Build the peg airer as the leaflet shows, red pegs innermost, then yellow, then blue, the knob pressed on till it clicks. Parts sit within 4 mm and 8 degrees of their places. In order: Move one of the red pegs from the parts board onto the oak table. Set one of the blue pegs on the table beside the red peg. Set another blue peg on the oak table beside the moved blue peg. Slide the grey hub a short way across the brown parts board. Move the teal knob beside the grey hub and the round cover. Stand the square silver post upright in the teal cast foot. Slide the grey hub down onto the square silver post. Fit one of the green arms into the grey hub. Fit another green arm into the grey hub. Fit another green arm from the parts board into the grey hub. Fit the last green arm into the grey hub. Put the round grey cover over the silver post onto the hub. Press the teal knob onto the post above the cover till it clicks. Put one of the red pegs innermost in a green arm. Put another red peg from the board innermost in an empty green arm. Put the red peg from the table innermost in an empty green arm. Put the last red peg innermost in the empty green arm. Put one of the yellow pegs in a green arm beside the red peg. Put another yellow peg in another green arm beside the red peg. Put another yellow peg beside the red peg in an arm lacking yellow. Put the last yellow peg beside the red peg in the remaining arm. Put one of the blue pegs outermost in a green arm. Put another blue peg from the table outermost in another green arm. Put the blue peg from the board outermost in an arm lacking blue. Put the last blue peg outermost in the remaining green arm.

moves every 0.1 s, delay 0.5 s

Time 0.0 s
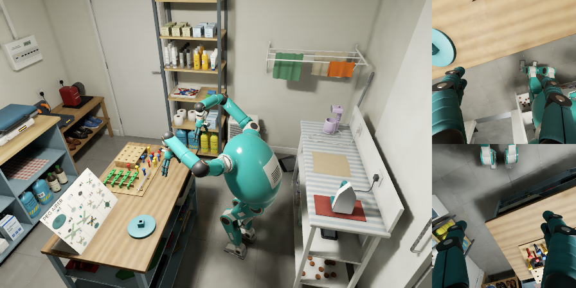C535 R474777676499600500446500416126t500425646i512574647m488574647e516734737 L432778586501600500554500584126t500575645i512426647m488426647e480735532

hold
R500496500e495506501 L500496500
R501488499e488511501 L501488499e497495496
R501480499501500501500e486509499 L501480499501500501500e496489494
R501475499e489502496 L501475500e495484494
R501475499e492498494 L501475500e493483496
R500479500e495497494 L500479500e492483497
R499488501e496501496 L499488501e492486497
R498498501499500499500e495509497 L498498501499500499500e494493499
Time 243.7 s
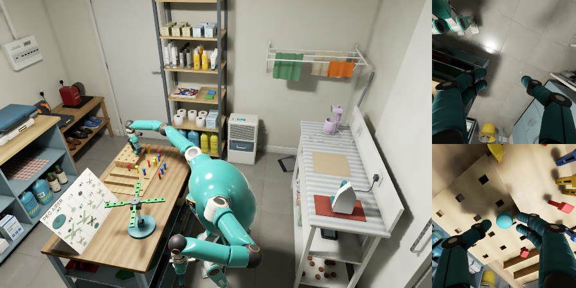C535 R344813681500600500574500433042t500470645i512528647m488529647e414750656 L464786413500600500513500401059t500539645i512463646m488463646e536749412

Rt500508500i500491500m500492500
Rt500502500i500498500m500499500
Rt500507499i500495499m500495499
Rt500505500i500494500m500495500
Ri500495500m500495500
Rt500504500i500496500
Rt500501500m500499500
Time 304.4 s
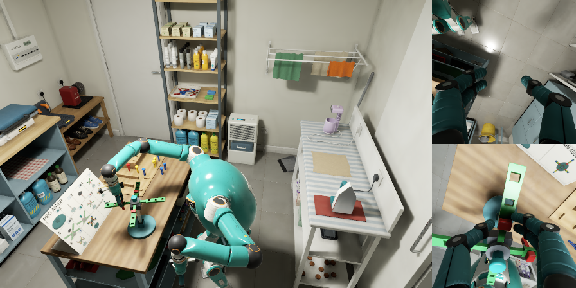C535 R367780517502600503463499593030t500475646i512521646m488524647e392733585 L464786412500600500513500401059t500539645i512463646m488463646e536749412

R500496500
R500477501500501500500
R499461503500503500500
R497467513500514501500e507483508
R494487525500526501500e502489522
R491502532500532500500e500495532
R490509533500533500500
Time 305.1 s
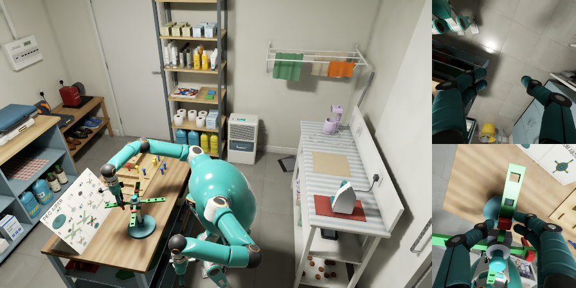C535 R367778518502600503463498593032t500475646i512524646m488524646e392733585 L464786412500600500513500401059t500539645i512463646m488463646e536749412

R491511533500533500500
R492511533500533500500
R492512532500533500500
R492512533500534500500
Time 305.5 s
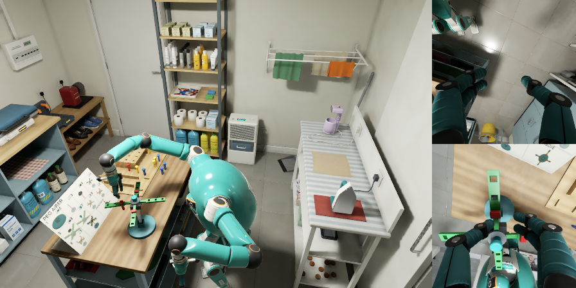C535 R366768525502600501489499599032t500475646i512524646m488524646e395727588 L464786412500600500513500401059t500539645i512463646m488463646e536749412

R491512533500534500500
R491511532501533500500
R492512532501533500500
R492511532500533501500e509500527
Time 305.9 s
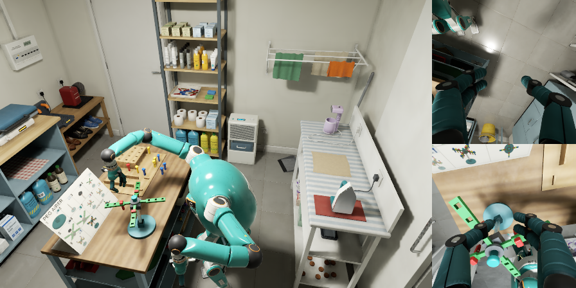C535 R362772539503600500537499593032t500475646i512524646m488524646e395727602 L464786412500600500513500401059t500539645i512463646m488463646e536748412

R492511533500533501500
R492511532501533500500
R491511532501534500500
R491511532501533500500
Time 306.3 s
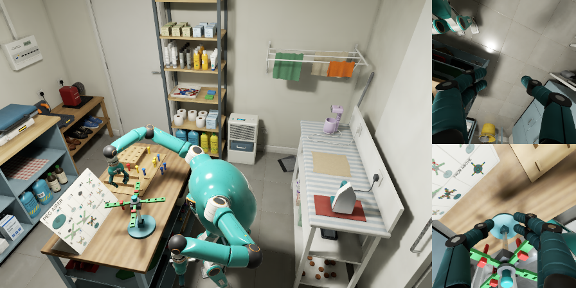C535 R358778553502600499577499563032t500475646i512524646m488524646e396729615 L464786412500600500513500401059t500539645i512463646m488463646e536748412

R492511533500533500500
R492512533500533500500
R492512532501533500500
R491512532501534500500e509500514
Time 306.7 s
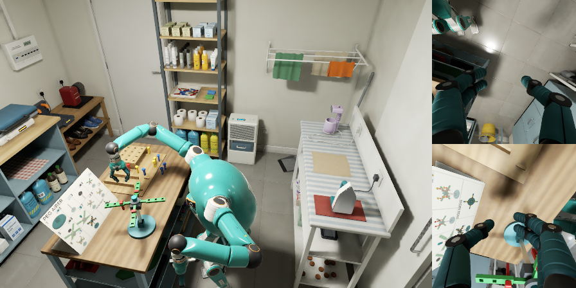C535 R355783567501600498598499518032t500475646i512524646m488524646e400730626 L464786413500600500513500401059t500539645i512463646m488463646e536749412

R491511532501533501500e509501514
R492510532501533501500e508504514
R492512533501533500500e507506513
R491512532500533500500e507505512
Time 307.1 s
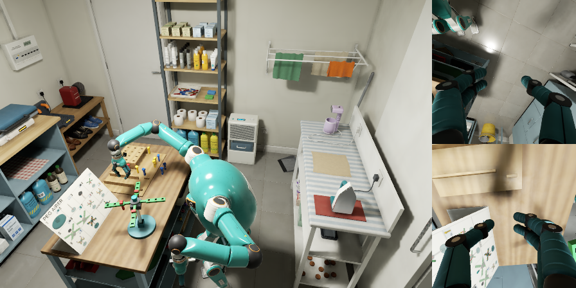C535 R352787581500600498595499469032t500475646i512524646m488524646e403732634 L464786413500600500513500401059t500539645i512463646m488463646e536749412

R491512532500533500500e506504510
R492511533501533500500
R492511532501533500500
R491511532501534500500
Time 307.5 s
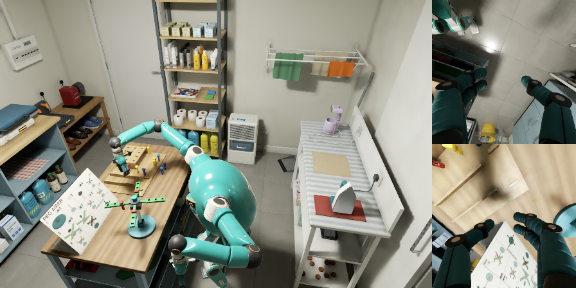C535 R348792595499600499569500427032t500475646i512524646m488524646e407733641 L464786412500600500513500401059t500539645i512463646m488463646e536749412

R491512532500533500500
R492512533500533500500
R492511533501533500500
R491511532501533500500
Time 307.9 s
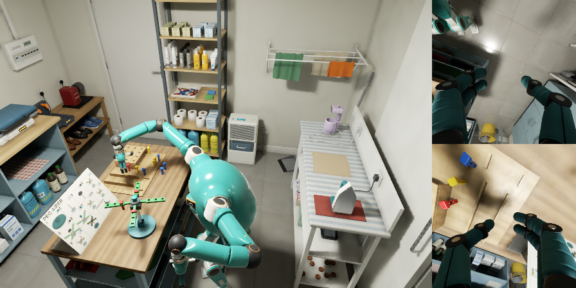C535 R345797609499600499526500403032t500475646i512524646m488524646e410735645 L464786412500600500513500401059t500539645i512463646m488463646e536749412

R491511531500533500500
R492512532500533500500
R492511532501533501500
R491512532501533500500e497505497
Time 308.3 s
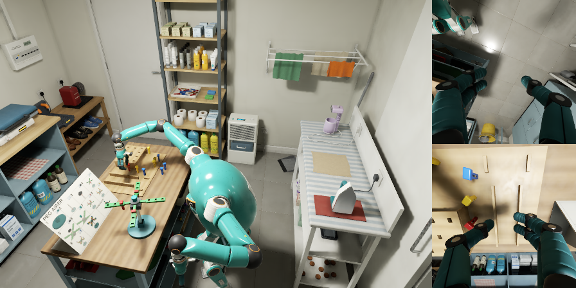C535 R341802624500600500476499403032t500475646i512524646m488524646e411738648 L464786412500600500513500401059t500539645i512463646m488463646e536749412

R491512532500533500500e492505494
R492510530500531500500
R495506518501519500500
R498502507
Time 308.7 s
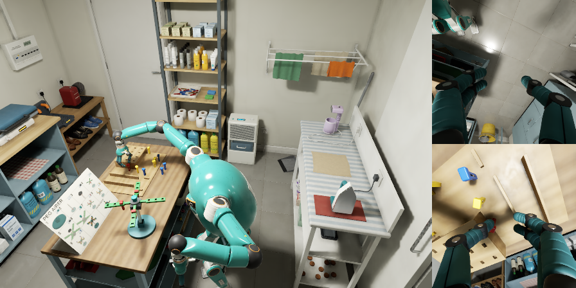C535 R338808637500600500432500426032t500475646i512524646m488524646e411741649 L464786412500600500513500401059t500539645i512463646m488463646e536749412

hold
hold
hold
hold
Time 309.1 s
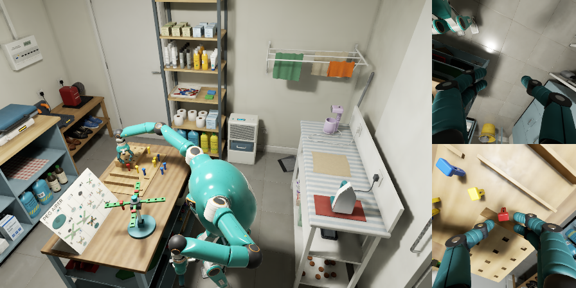C535 R334812650501600499406500465032t500475646i512524646m488524646e408743647 L464786412500600500513500401059t500539645i512463646m488463646e536749412

hold
R501512498499500501500
R502524497499500502500
R502524499
R501516500
R500509499
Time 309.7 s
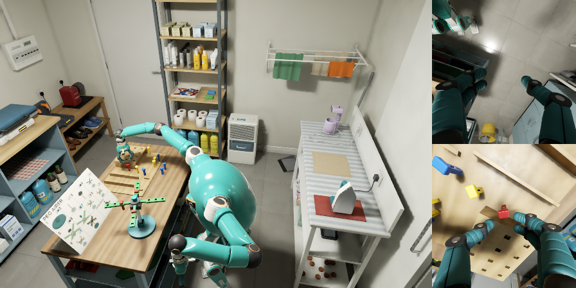C535 R334812651500600500406500466032t500475646i512524646m488524646e408744647 L464786412500600500513500401059t500539645i512463646m488463646e536749412

hold
R500500500
hold
hold
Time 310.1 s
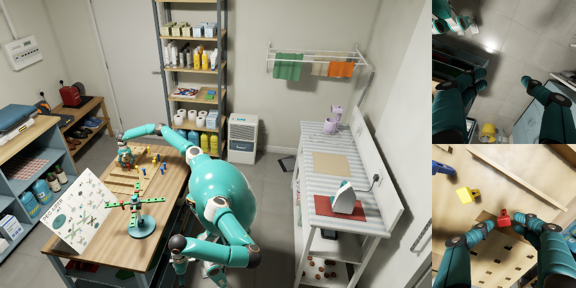C535 R334820650499600499406499466032t500475646i512524646m488524646e408746648 L464786413500600500513500401059t500539645i512463646m488463646e536749412

hold
Rt500506500i500495500m500496500
R500500501
Rm500496500
Rt500505500i500495500m500496500
Ri500496500m500496500
Rt500501500m500496500
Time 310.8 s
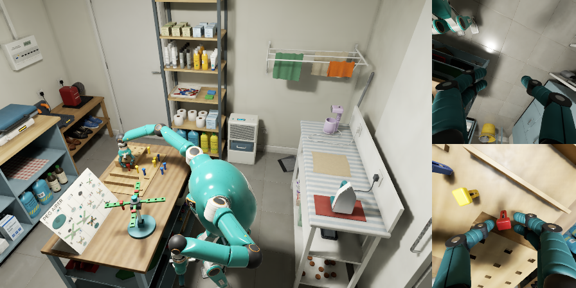C535 R334822650499600499406498466032t500475646i512524646m488524646e408747648 L464786412500600500513500401059t500539645i512463646m488463646e536749412

Rt500505498i500497499m500498499
Rt500510496i500494498m500495498
Rt500513495i500492497m500493497
R500496500
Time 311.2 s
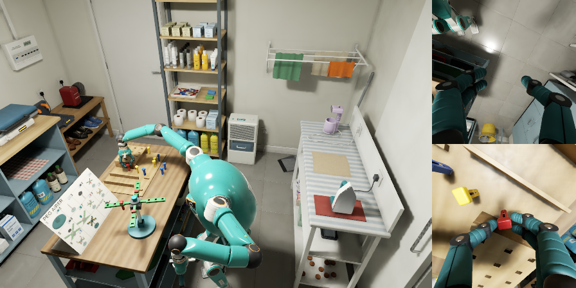C535 R334822650499600499406498466021t500481646i512519647m488520646e408747648 L464786412500600500513500401059t500539645i512463646m488463646e536749412

R499477500i500491497m500492498
R500457498500498500500
R505452491500491500500
R511457482500482500500
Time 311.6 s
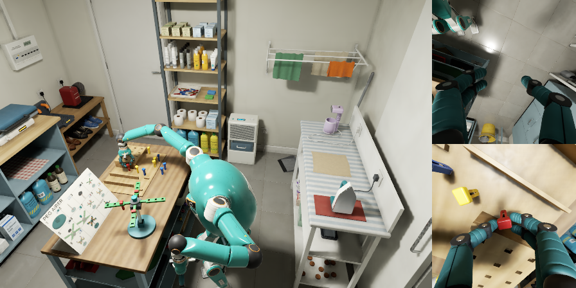C535 R334822650499600499406498466019t500482645i512518647m488519646e408747648 L464786412500600500513500401059t500539645i512463646m488463646e536749412

R516467473500474499500
R518478469500469499500
R519483466499466499500t500510496m500494498
R520484466499466499500
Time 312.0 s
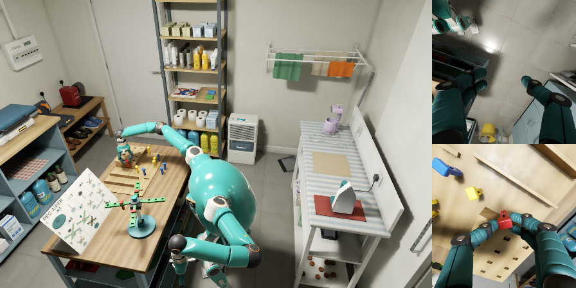C535 R335810650498600499407498464018t500483645i512518647m488518646e409744648 L464786412500600500513500401059t500539645i512463646m488463646e536749412

R519484465499466499500t500508497m500498499e506493502
R519484466499467499500m500499499e505491500
R519484466499467499500t500507497
R520484466500466499500
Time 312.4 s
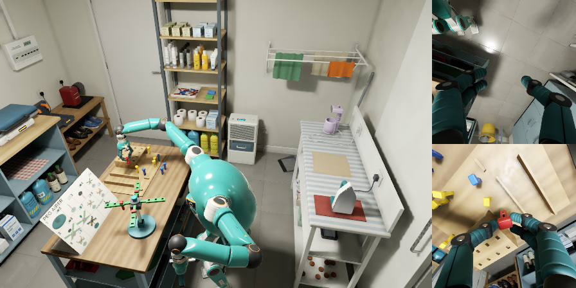C535 R341797638499600499429498430017t500483645i512518647m488517646e415738652 L464786412500600500513500401059t500539645i512463646m488463646e536749412

R520484465500466499500
R519484465499467499500t500508497i500490496
R519484466499467499500t500509497i500489496m500498500
R520484466500466499500t500510496i500488495m500497499
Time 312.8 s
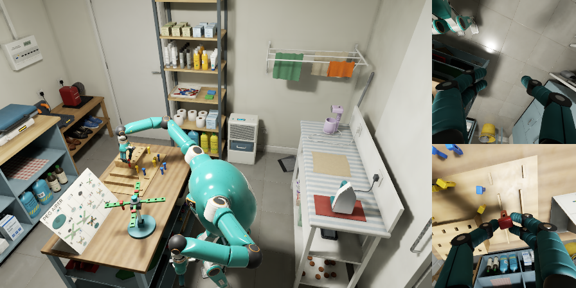C535 R350790623500600498472498404016t500484645i512518647m488515645e418735653 L464786412500600500513500401059t500539645i512463646m488463646e536749412

R520484466500466499500
R519483465500466499500e494489488
R519483465500467500500e494487486
R519484466500467500500
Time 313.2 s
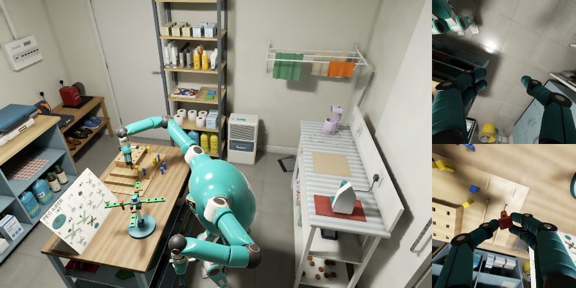C535 R358783608501600499522499402016t500484645i512518647m488515645e418733652 L464786412500600500513500401059t500539645i512463646m488463646e536749412

R520485466500467499500
R520483465500466499500
R519483466500467499500
R519484466500467499500
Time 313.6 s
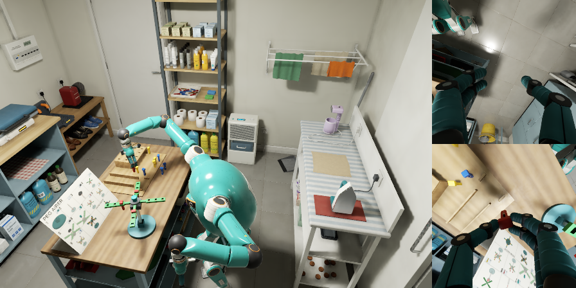C535 R366776593502600500567499425015t500484645i512518646m488515645e415729648 L464786412500600500513500401059t500539645i512463646m488463646e536749412

R519485466499467500500e493488478
R520484466499466500500e494487477
R520484466500467500500e494488476
R520483466500466500500t500511496i500487495
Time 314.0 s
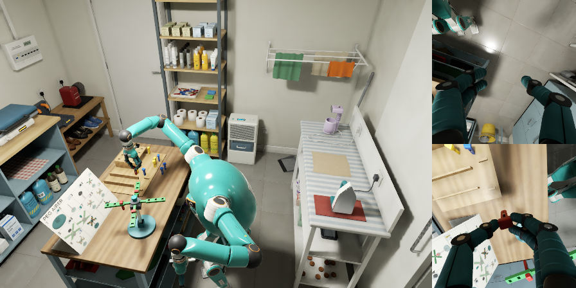C535 R375769578501600502594499467015t500484645i512518646m488515645e412725641 L464786413500600500513500401059t500539645i512463646m488463646e536749412

R519484466500466500500
R519484466499466499500
R519484466499467499500
R520484466499467500500m500497500
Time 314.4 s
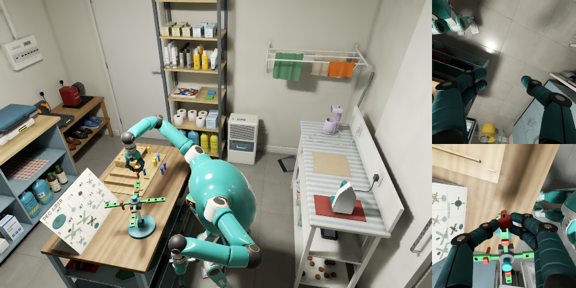C535 R383762563500600503599500516015t500484645i512518646m488515645e409720632 L464786413500600500513500401059t500539645i512463646m488463646e536749412

R520484466499467500500t500510496e499490469
R520484466500466500500
R520486466500466500500
R518493467499468500500
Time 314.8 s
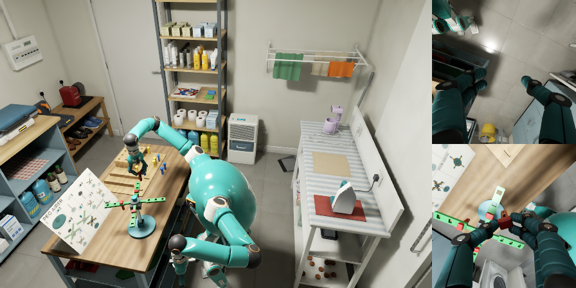C535 R391755549499600502578499563015t500484645i512518646m488515645e405716620 L464786412500600500513500401059t500539645i512463646m488463646e536749412

R515512473499474500500t500509497m500498499
R511532481499481500500i500488495
R506544490500489500500t500508497
R502544497i500488496m500499500e490515502
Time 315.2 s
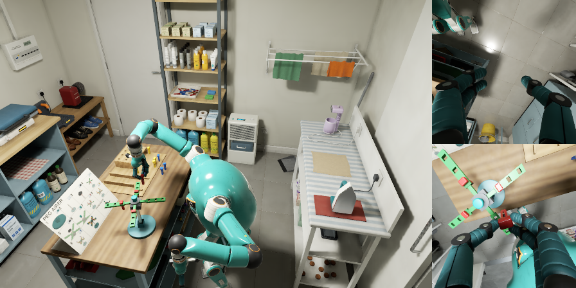C535 R400748534498600501538500593015t500484645i512518646m488515646e404712606 L464786412500600500513500401059t500539645i512463646m488463646e536749412

R501528500e495508504
R500510500
R500501500
hold
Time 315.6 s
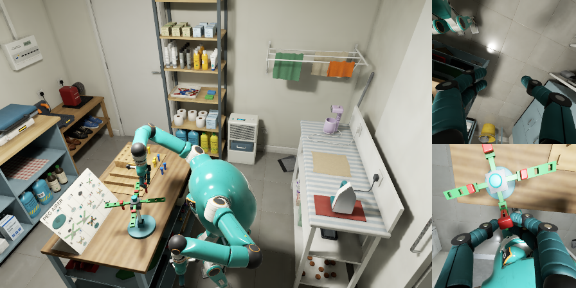C535 R406755523497600500504500600015t500484645i512518646m488515645e401715595 L464786412500600500513500401059t500539645i512463646m488463646e536749411

hold
Rt500508497
hold
hold
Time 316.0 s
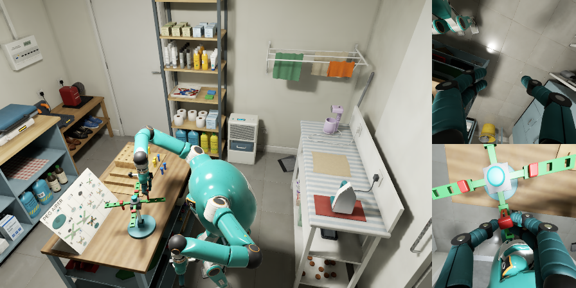C535 R406765523497600500502500600016t500484645i512518646m488515646e399719596 L464786412500600500513500401059t500539645i512463646m488463646e536749412

R500501499502506500500i500489496
R501503498504511500500
R501502498503508500500
R500500500501503500500
R500500501
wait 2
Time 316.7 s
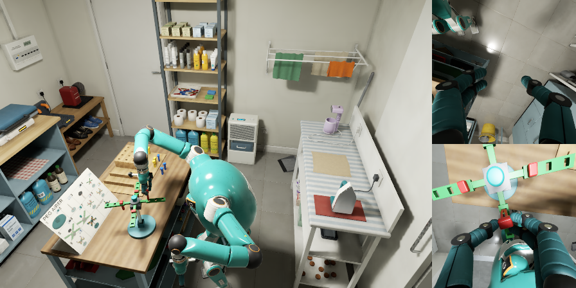C535 R406765523497600501506499600016t500484645i512518646m488515646e399718595 L464786413500600500513500401059t500539645i512463646m488463646e536749412

hold
hold
R500501500
R501502500
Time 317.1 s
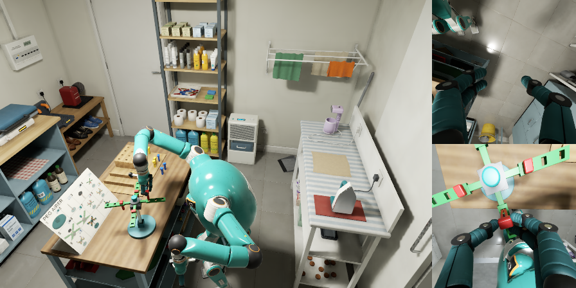C535 R406766522497600504513496599016t500484645i512518646m488515646e399718593 L464786412500600500513500401059t500539645i512463646m488463646e536749412

R501503500
R500505500
R500506500
R500506500
R500504500
hold
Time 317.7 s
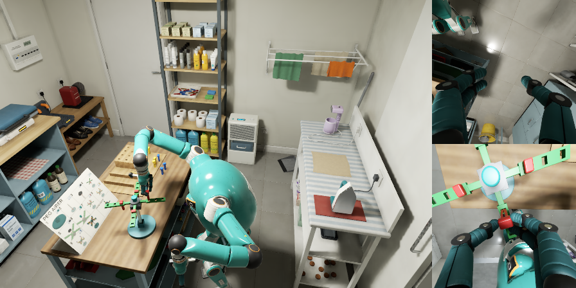C535 R406766522497600504513496599016t500484645i512518646m488515646e399718593 L464786412500600500513500401059t500539645i512463646m488463646e536749412

R500501499
hold
hold
hold
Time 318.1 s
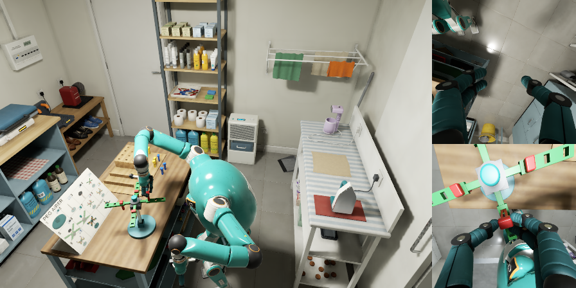C535 R406769522497600504513496599016t500484645i512518646m488515646e399719594 L464786412500600500513500401059t500539645i512463646m488463646e536749412

hold
R500506500
R499513500
R499516501
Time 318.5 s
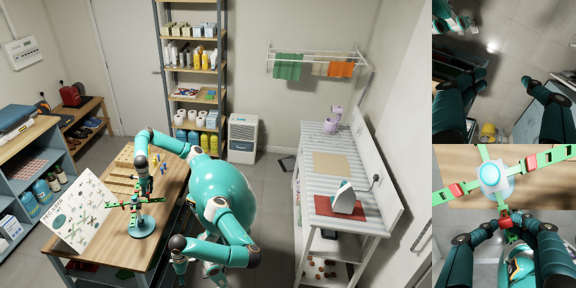C535 R406769522497600504513496599016t500484645i512518646m488515646e398719593 L464786412500600500513500401059t500539645i512463646m488463646e536749412

R499515500
R500515500
R500514500
R500511500
R500509500
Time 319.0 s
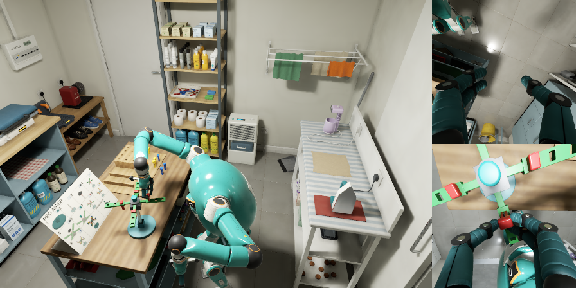C535 R406773522497600504513496599016t500484645i512518646m488515646e398720593 L464786412500600500513500401059t500539645i512463646m488463646e536749412

hold
hold
R499500500
hold
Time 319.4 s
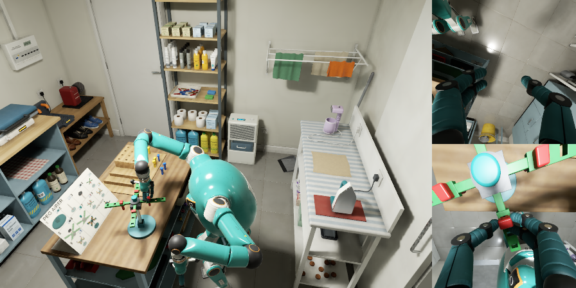C535 R406779522497600504513496599016t500484645i512518646m488515646e396723594 L464786412500600500513500401059t500539645i512463646m488463646e536749412

hold
hold
Rt500504499i500494498m500499500
Rt500499500i500499500m500499500
Rt500498500i500502500m500502500
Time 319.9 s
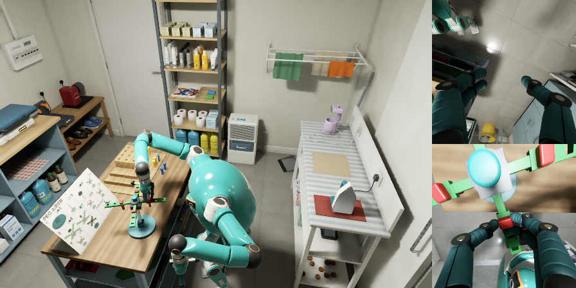C535 R406781522497600504513496599016t500484645i512518646m488515646e396724593 L464786412500600500513500401059t500539645i512463646m488463646e536749412

Rt500497500i500503500m500503500
Rt500497500i500504500m500505500
Rt500493500i500506500m500508501
Rm500509501
Ri500502500m500509501
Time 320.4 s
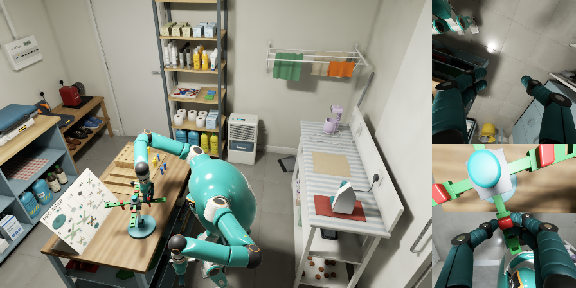C535 R406781522497600504513496599017t500483645i512518646m488515646e396724594 L464786412500600500513500401059t500539645i512463646m488463646e536749412

Rt500498500m500508501
Rm500504500
Rm500499500
hold
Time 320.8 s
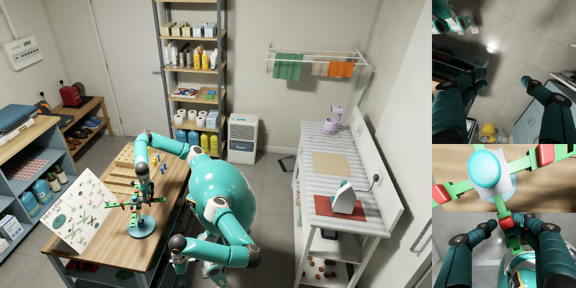C535 R406781522497600504513496599025t500479645i512523646m488519646e396724594 L464786412500600500513500401059t500539645i512463646m488463646e536749412

Rm500497500
hold
R500488500
R500467501e508485503
